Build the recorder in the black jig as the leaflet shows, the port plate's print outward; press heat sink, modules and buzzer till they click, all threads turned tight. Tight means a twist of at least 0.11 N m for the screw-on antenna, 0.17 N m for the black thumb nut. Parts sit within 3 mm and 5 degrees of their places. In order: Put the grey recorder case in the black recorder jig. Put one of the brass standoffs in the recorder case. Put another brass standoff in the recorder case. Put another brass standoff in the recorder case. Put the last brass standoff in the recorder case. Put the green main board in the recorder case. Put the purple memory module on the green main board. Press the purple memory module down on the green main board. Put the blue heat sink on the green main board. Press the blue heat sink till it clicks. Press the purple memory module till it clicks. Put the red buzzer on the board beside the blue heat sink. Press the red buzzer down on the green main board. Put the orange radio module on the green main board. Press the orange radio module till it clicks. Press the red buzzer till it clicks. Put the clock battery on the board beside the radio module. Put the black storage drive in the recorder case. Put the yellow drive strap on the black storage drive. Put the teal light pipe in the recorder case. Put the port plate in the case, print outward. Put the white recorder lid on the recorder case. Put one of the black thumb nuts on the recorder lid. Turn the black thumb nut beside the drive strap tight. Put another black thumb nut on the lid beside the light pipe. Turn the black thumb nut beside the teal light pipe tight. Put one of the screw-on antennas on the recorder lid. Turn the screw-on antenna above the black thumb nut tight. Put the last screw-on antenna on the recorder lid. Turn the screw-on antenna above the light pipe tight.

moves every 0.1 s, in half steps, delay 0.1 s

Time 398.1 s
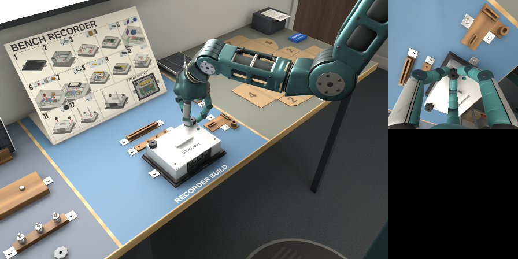C540 R498653444499600503568502426018t500483651i515509652m485509651e570589401

R500502496498606500500t500511495i488489493m511490494
R498502496500616500500i488489493m511490494
R498504498500620500500i488489493m511490494
R498502498500620500500i488489493m511490494
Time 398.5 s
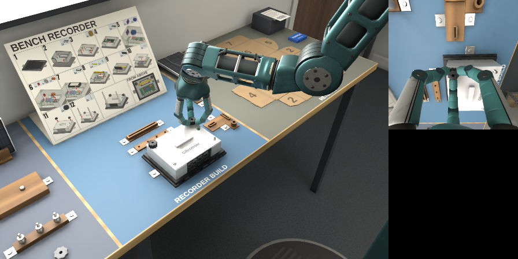C540 R499653444501600501509501400017t500483651i515509652m485508652e561586403

R498502498500620500500i488489493m511490494
R498502498500618500500i488489493m511490493
R498502498500618500500i488489493m511490493
R498502498500620498500i489489493m511490493
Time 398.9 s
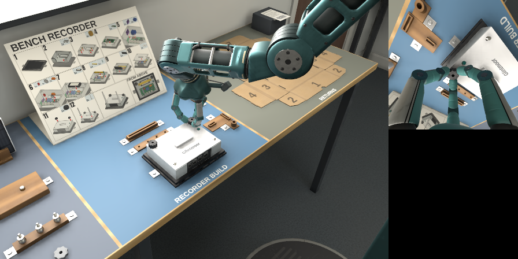C540 R499653444500600500433500426017t500483651i515508652m485509652e547579408

R498502498500620498500i489489493m511490493
R500502498500618498500i489489493m511490493
R500502500500618500500i489489493m511489493
R500502500500620500500i489490493m511489493
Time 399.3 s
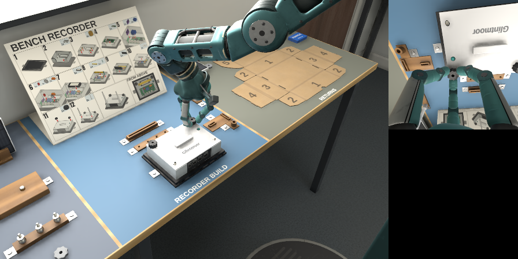C540 R499653443499600500400499498017t500483651i514508652m485509651e536569418

R500502500500620498500i489490493m511489493
R500502500500618498500i489490493m511489493
R500502500498618498500i489490493m512489493
R502502500498618500500i489490494m512489493
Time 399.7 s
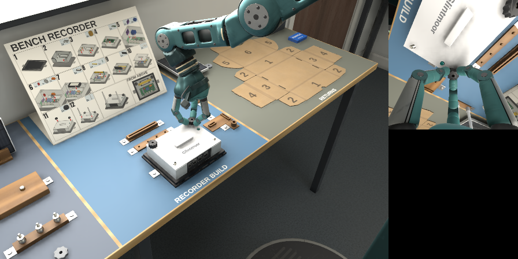C540 R498653444500600501430499572017t500483651i514508652m485509652e537566425

R502502500500618500500i489490494m512489493
R502504498500620500500i489490493m512489493
R502504498500620500500i488490493m512489493
R502502498498618500500i488490493m512489493
